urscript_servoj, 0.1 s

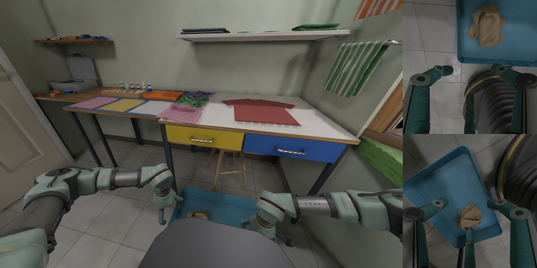R joints 81 34 -115 113 -132 78 120, 404 -150 415, 0 0 -100, -54 84 0, 79, tips 0 -53 147, 39 22 147, -39 22 147. L joints 67 50 -88 114 -140 98 -22, 419 241 445, 0 0 -100, 54 -84 0, 78, tips 0 53 147, 38 -22 147, -38 -22 147. Torso joints 11. Base. Head 12 31. Camera 113 19 1070, 84 18 -52, 21 -98 0
servoj([1.4138, 0.5892, -2.0013, 1.9735, -2.3078, 1.3698, 2.0971]) # right
rq_move(113) # right
set_thumb([0.000, -0.053, 0.147]) # right
set_index([0.039, 0.022, 0.147]) # right
set_middle([-0.039, 0.022, 0.147]) # right
servoj([1.1655, 0.8735, -1.5428, 1.9896, -2.4489, 1.7057, -0.3820]) # left
rq_move(115) # left
set_thumb([0.000, 0.053, 0.147]) # left
set_index([0.038, -0.022, 0.147]) # left
set_middle([-0.038, -0.022, 0.147]) # left
set_torso([0.011])
set_base([0.000, 0.000, 0.0000])
set_head([0.2075, 0.5380])

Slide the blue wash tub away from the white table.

servoj([1.3527, 0.5879, -2.0692, 1.9300, -2.3584, 1.2726, 1.9778]) # right
rq_move(130) # right
set_thumb([0.000, -0.045, 0.147]) # right
set_index([0.034, 0.019, 0.147]) # right
set_middle([-0.034, 0.019, 0.147]) # right
servoj([1.0375, 0.8521, -1.5250, 1.9551, -2.5315, 1.6481, -0.1818]) # left
rq_move(131) # left
set_thumb([0.000, 0.045, 0.147]) # left
set_index([0.034, -0.020, 0.147]) # left
set_middle([-0.034, -0.020, 0.147]) # left
set_base([0.000, 0.000, 0.0001])
